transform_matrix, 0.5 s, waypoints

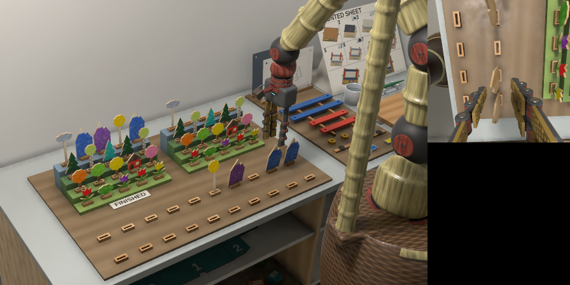R 449 182 140, 0 0 -100, 95 33 0, 42. Base. Camera -1031 849 1155, 80 -26 -55, -28 -96 4
matrix: -0.326 0.946 -0.003 0.449 0.946 0.326 0.000 0.182 0.001 -0.003 -1.000 0.140; gripper: 0.042
base: 0.000 0.000 0.000

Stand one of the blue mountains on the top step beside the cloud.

matrix: -0.325 0.946 -0.004 0.449 0.946 0.325 -0.002 0.181 -0.001 -0.004 -1.000 0.091
